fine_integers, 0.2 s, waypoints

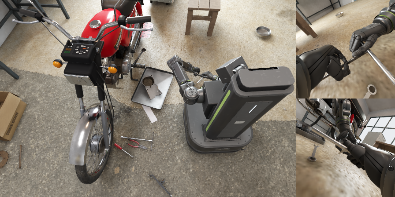R 503 -2 40, 33 58 -75, 60 48 64, 0, tips 54 80 66, 19 41 57, 4 42 54, -10 39 50, -25 39 47. L 518 36 54, -22 -23 -95, -73 69 0, 0, tips 14 -31 89, 16 -45 92, 6 -38 53, -8 -36 47, -18 -35 42. Base. Camera -512 425 1551, 47 5 -88, -3 -100 -7
50293,-235,4014,11246,26292,10842,0,5441,8033,6605,1866,4112,5672,431,4224,5385,-1015,3921,4976,-2455,3856,4736,51769,3618,5373,11218,-26037,1854,0,1372,-3105,8945,1590,-4476,9166,568,-3760,5256,-822,-3586,4737,-1826,-3537,4248,0,0,0

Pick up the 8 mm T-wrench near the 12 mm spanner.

50283,-278,4074,11244,26276,10873,14,5432,7997,6740,1959,4099,5241,432,4336,5011,-1064,4013,4646,-2456,3856,4579,51824,3686,5345,11232,-26033,1847,47,1874,-4711,8646,1790,-2981,8568,568,-3760,5356,-828,-3599,4723,-1786,-3446,4298,-14,-6,-10
